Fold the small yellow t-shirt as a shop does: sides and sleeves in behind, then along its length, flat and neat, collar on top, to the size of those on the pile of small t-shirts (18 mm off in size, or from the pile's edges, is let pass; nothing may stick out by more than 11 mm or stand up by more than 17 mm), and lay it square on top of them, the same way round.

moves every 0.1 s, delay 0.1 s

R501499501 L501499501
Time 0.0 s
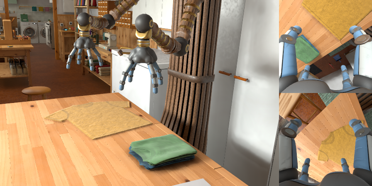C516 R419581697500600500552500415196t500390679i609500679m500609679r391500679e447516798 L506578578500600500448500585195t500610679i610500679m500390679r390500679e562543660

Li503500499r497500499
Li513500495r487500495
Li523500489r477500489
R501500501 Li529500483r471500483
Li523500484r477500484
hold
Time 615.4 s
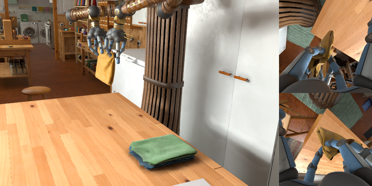C516 R437568735515597482527478406196t500358658i512499676m500620673r488501675e373508837 L463565704482596521524525406195t500651652i513499678m500379673r490501676e557464634

B500503500
B500503500
B500504500
B500504500
B500504500
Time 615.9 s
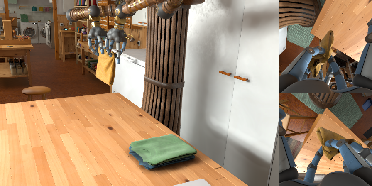C516 R437568734515597482526478406196t500358658i512499676m500620673r488501675e374508836 L464565703482596521524525406195t500651652i513499678m500379673r490501676e558464632

B500505500
B500505500
B500505500
B500505500
B500505500
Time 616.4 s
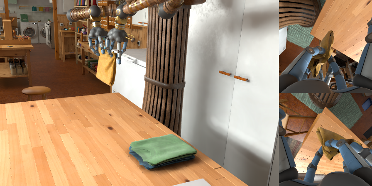C516 R439568731515597482526478406196t500358658i512499676m500620673r488501675e375508834 L465565700482596521524525406195t500651652i513499678m500379673r490501676e559464630

B500505500
B500505500
B500505500
B500505500
B500506500
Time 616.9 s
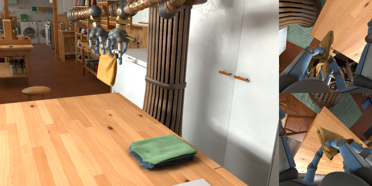C516 R441568729515597482526478406196t500358658i512499676m500620673r488501675e377508831 L467565698482596521524525406195t500651652i513499678m500379673r490501676e561464627

B500506500
B500505500
B500505501
B500505501
B501505500
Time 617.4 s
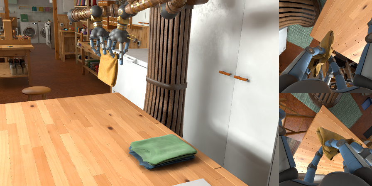C516 R442568727515597482527478406196t500358658i512499676m500620673r488501675e378508829 L468565695482596521524525406195t500651652i513499678m500379673r490501676e563464625

B501505499
B500505500
B500505500
B500505500
B500504500
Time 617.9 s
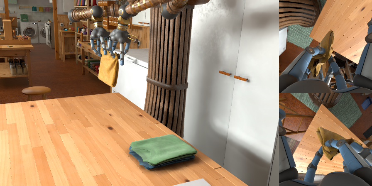C516 R443568724515597482527478406196t500358658i512499676m500620673r488501675e379508826 L469565693482596521524525406195t500651652i513499678m500379673r490501676e564464622

B500504500
B500504500
B500504500
B500503500
B500503500
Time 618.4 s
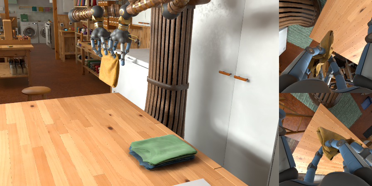C516 R444568723515597482527478406196t500358658i512499676m500620673r488501675e381508825 L471565691482596521524525406195t500651652i513499678m500379673r490501676e565464621

B500503500
hold
B500502500
hold
hold
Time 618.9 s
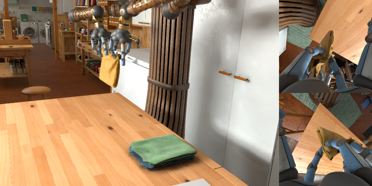C516 R445568722515597482527478406196t500358658i512499676m500620673r488501675e381508824 L471565690482596521524525406195t500651652i513499678m500379673r490501676e565464620

B500501500
hold
hold
B500501500
B500503500
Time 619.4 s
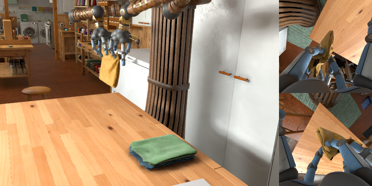C516 R445568721515597482527478406196t500358658i512499676m500620673r488501675e381508823 L471565690482596521524525406195t500651652i513499678m500379673r490501676e566464619

B500504500
B500506500
B501508500
B501509500
B500509501
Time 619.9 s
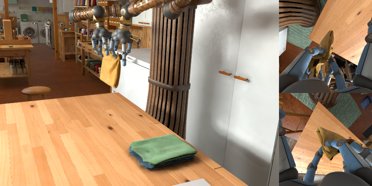C516 R447568718515597482527478406196t500358658i512499676m500620673r488501675e383508820 L473565686482596521524525406195t500651652i513499678m500379673r490501676e567464616

B500510501
B500510500
B500510499
B500509500
B500509500
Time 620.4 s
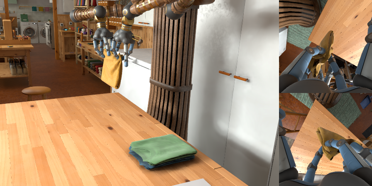C516 R450568713515597482527478406196t500358658i512499676m500620673r488501675e386508815 L476565682482596521524525406195t500651652i513499678m500379673r490501676e570464612

B500508500
B501507500
B501506501
B500504500
B500502500
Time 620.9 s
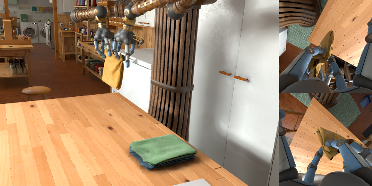C516 R451568710515597482527478406196t500358658i512499676m500620673r488501675e387508812 L478565679482596521524525406195t500651652i513499678m500379673r490501676e572464609

hold
hold
B500501500
hold
B500502500
